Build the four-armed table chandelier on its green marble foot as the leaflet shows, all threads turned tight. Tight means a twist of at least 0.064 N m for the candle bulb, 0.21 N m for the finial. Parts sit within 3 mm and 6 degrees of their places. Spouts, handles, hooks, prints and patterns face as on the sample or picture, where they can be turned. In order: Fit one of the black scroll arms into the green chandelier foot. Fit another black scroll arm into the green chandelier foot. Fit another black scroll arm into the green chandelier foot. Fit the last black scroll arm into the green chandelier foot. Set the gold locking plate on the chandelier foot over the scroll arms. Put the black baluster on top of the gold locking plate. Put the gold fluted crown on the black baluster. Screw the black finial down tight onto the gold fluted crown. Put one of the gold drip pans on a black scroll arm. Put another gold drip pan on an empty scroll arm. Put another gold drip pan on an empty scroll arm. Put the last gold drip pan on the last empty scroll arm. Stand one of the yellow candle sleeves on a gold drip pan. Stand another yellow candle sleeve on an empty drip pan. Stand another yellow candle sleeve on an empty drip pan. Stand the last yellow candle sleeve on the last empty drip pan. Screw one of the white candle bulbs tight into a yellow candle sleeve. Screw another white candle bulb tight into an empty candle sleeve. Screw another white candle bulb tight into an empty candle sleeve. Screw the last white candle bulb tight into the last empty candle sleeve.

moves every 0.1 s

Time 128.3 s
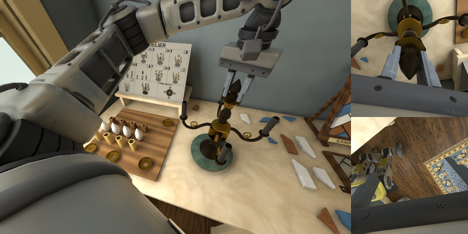C544 R612521214500600500581500442110e598500152 L543550321501600500432500573030e473513333 E536544

L499500500501552501500
L500500500500533500500
hold
hold
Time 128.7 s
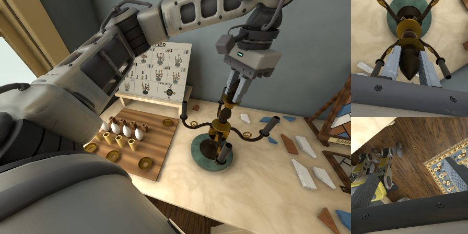C544 R612521214500600500581500442110e598499152 L542550321500600501474500597029e474513333 E536544

hold
L500500500500501500517
hold
hold
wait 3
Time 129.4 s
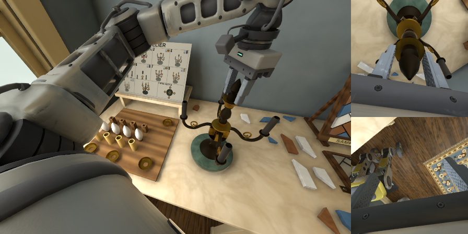C544 R612521214500600500581500442110e598499152 L542550321500600501475500597046e474513333 E536544

hold
hold
L500493500500500500529
L500485500
L500479500e500484495
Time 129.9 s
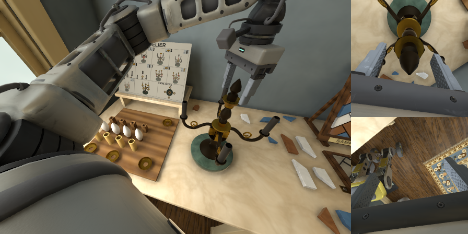C544 R612521214500600500581500442110e598499152 L542547321500600501475499597075e474512332 E536544

L500476500e499478493
L498474501e499480493
L495474503e496480493
L482479513500496500500e482483497
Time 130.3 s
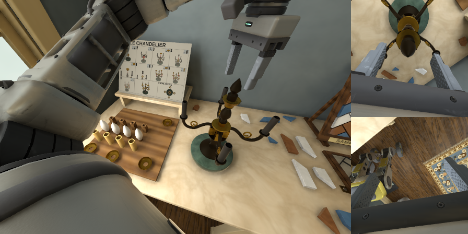C544 R612521214500600500581500442110e598499152 L541535322500600501475500597075e473503329 E536544

L468487523500492500500e469493503
L461503528500488500500e462506507
L462519529500485500500e460514508
L466530527500483500500e463519507
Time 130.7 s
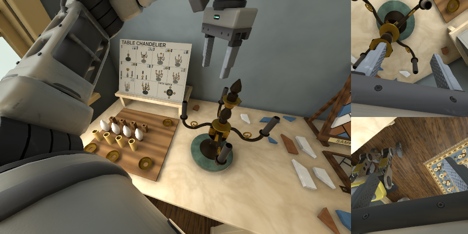C544 R612521214500600500581500442110e599500152 L526536333500600501459500591075e457504331 E536544

L471536524500482500500e467520505
L475540521499482501500e472520503
L479541519500482500500
L482542517500481500500
